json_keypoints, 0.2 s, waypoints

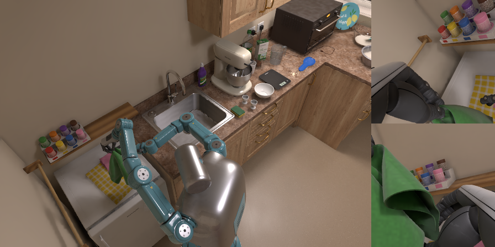R 633 -32 1086, 44 80 -42, 90 -39 20, 40, tips 15 19 124, 21 74 125, 4 75 125. L 605 -3 1223, 4 3 -100, -80 -59 -5, 0, tips 14 -40 125, 21 -52 126, 4 -50 126. Base. Camera -193 579 2399, 32 -58 -75, -91 -41 -6
{"right": {"points": [580.6, -127.6, 1136.2, 605.9, -20.4, 1079.9, 660.0, -43.7, 1091.9], "thumb": [15.2, 19.2, 124.1], "index": [21.2, 73.8, 125.5], "middle": [4.2, 74.7, 125.1]}, "left": {"points": [599.8, -6.7, 1342.6, 597.0, -9.1, 1222.2, 613.1, 2.8, 1223.3], "thumb": [14.2, -40.0, 125.3], "index": [20.7, -52.2, 126.1], "middle": [4.4, -50.5, 125.8]}, "base": [0.0, 0.0, 0.000]}

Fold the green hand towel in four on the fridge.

{"right": {"points": [582.0, -127.9, 1137.8, 610.1, -22.3, 1081.8, 657.0, -42.4, 1091.5], "thumb": [15.2, 22.5, 124.1], "index": [21.2, 68.8, 125.5], "middle": [4.2, 69.8, 125.1]}, "left": {"points": [599.8, -5.7, 1342.4, 597.0, -8.1, 1222.1, 613.1, 3.8, 1223.1], "thumb": [17.0, -64.3, 115.6], "index": [19.5, -35.8, 119.0], "middle": [4.8, -42.6, 121.6]}, "base": [-0.3, 0.1, 0.000]}
